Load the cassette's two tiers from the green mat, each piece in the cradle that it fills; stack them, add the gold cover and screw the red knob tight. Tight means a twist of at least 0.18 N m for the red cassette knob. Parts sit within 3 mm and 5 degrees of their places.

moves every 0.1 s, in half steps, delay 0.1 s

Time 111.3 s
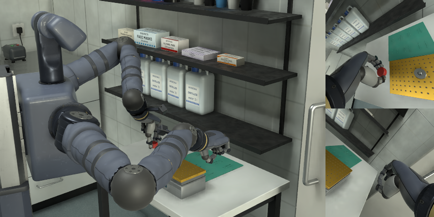C520 R533662574526591532558458570000t517540606i519551608m507544569r490541561l478540556e479626464 L485674635500600500456500410023t515473624i524434625m507435625r490460558l479460553e457599686

R472542590506480496500l501500499 L554464425500508500500t501481494i499509497m499510496r500499499l500499499e530472430
R477544588506482496500t500501499 L551486432500508500500l500499499
R481542583506482496500 L545508443500508500500r500499499
R485538574506484496500 L532524459498506499500
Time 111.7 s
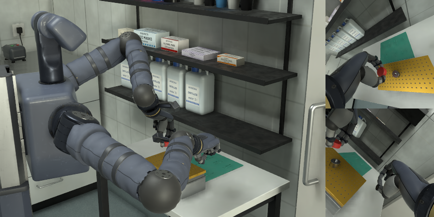C520 R528671593524589539546454576000t517540606i519551608m507544568r490541561l479540555e493634475 L496668620500600501451500413023t515473624i524434625m506435625r490459557l478459551e463592671

R487534564505486498500 L519532475
R491532550505490498500 L507528488r499498499l500499500
R494528536503492497500
R495520522
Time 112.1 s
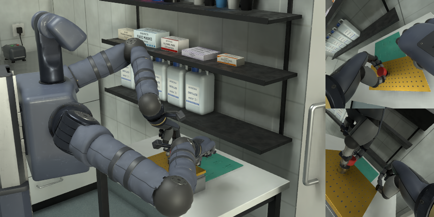C520 R525679606522587545538450578000t517539606i519551608m507544568r490541561l479540555e500643485 L500673615500600500449500414023t515473624i524434625m506435625r490457556l478458551e468596665

R496510509500498500500 L499500502500502500500
hold
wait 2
R502502501 L498502499
R502506501500498500500 L497506501
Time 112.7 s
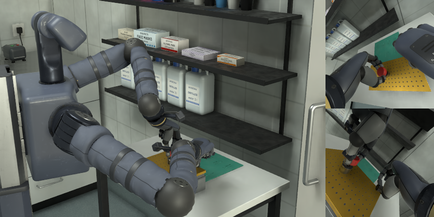C520 R525681608521587545536450579000t517539606i519551608m507544568r490541561l479540555e501646487 L500674615500600500448500414023t515473624i524434625m506435625r490457556l478458551e468597665

R500512500 L497510501
R500514500 L500512500
R498514499 L500512500
R498512499 L500510500500504500500
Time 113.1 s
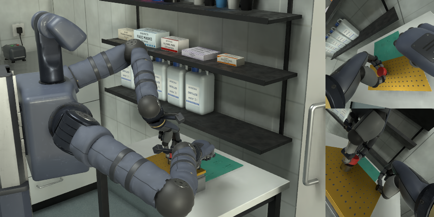C520 R525683608521587545535450579000t517539606i519551608m507544568r490541561l479540555e501647487 L500675615500600500449500414023t515473624i524434625m506435625r490457556l478458551e468598665

R500506500 L500506500500522500500
Ri501499499 L497502501500546500500e484488528
L499502502500574500500
L500502500500598500500e459482570
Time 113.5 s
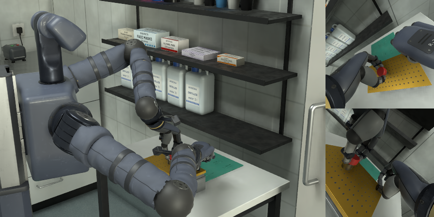C520 R525684608521587545535450579000t517540606i520551608m507544568r490541561l479540555e501648487 L500677615500600500430500429023t516472624i524434625m506435625r490457556l478458551e465596671

Ri500498499 L500502500500610500500
L498502499499612502500
L498502499499612502500e438504585
L498502499498608499500
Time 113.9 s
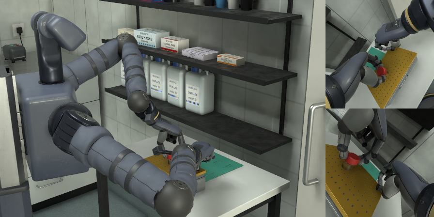C520 R525684608521587545535450579000t517540606i520552608m507544568r490541561l479540555e500647487 L500677615500600501401500489023t516473624i524434625m506435625r490457556l478458551e457596684

L497502501498588499500e455488542
L496502500499568502500e474470511
L496502498499558502500t502482495i498511497m500509497
Rt500500499 L498502499499556502500
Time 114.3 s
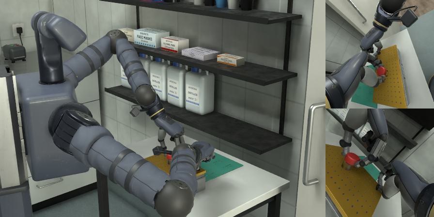C520 R525684608521587545535450579000t517540606i520552608m507544568r490541561l479540555e500647487 L500677615500600501415500553023t515472624i524434625m506435625r490457556l478458551e448592693

L497500501498552499500e495506507
L498502499500548500500e499552530
L498502499499548502500e501584539
L497502501499548502500
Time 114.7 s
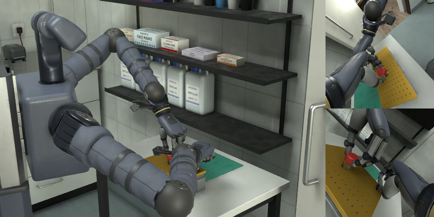C520 R525684608521587545535450579000t517540605i520552608m507544568r490541561l479540555e501647487 L500677615501600501441500581023t515473624i524434625m506435625r490457556l478458551e447594695

R500504500i500499499 L497502501500556500500
L498502499500570500500
L498502499499582502500
L497502501501594503500e544556466
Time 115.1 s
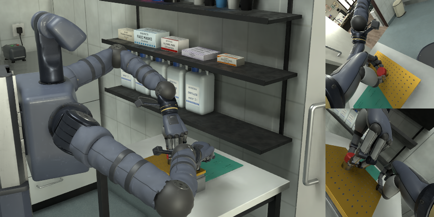C520 R525684608521587545535450579000t517540605i519552607m507544568r490541561l479540555e501648487 L500677615501600500480500598023t516473624i524434625m506435625r490457556l478458551e449611699

L498502499502604501500
L498502499502610501500e560524432
L497502501501610503500
L497502501502610501500e559504412
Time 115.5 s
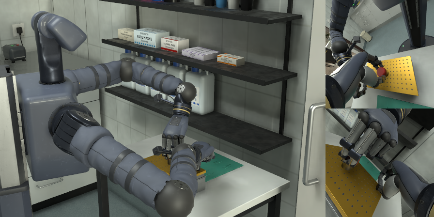C520 R525684608521587545535450579000t517540605i519552607m507544568r490541561l479540555e501647487 L500677615501600500551500586023t515473624i524435625m506436625r490457556l478458551e460621689

L497500501502612501500
L499500502502612501500e540492417
L500500500503608499500e532470422
Re501498498 L499500502503574499500e519466447
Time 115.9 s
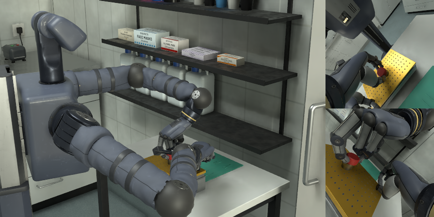C520 R525684608521587545535450579000t517540605i519552607m507544568r490541561l479540555e501647487 L500677615500600499598500522023t516474624i523435625m506436625r490457556l478458551e470621671

L499500502t501480494i499509498m500507497
L499500502502506501500
hold
hold
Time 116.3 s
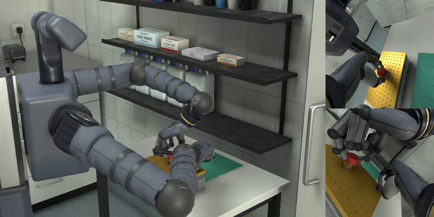C520 R525684608521587545535450579000t517540605i519552607m507544568r490541561l479540555e501647487 L500677615500600500599500488023t516474624i524435625m506437625r490457556l478458551e472617664

Le498510506
Ri500498499 Le500522504
Lt500481495m500506498e500528504
Lt500491498i499504499m500503499e500528504
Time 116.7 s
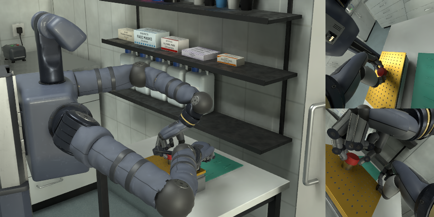C520 R525684608521587545535450579000t517540605i519552607m507544568r490541561l479540555e501647487 L500677615500600500599500488023t516474624i524435625m506437625r490457556l478458551e473619665

L499500502501496498500t500501500i500499500m500499500
Lt500501500i500498500m500498500
L501500503500496500500t500502500i500497500m500497500
L501500503500488500500t501503500i500496500m500496500
